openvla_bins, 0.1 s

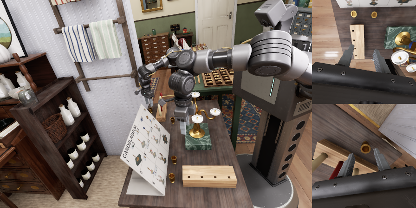R -53 -1 1360, 15 84 51, -62 -32 72, 49. L 125 98 719, 16 84 52, 36 -54 76, 49. Base. Camera 780, -15 -85 -51

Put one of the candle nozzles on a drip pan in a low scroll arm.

128 132 131 128 128 128 113 128 128 128 128 128 128 113 128 128 128
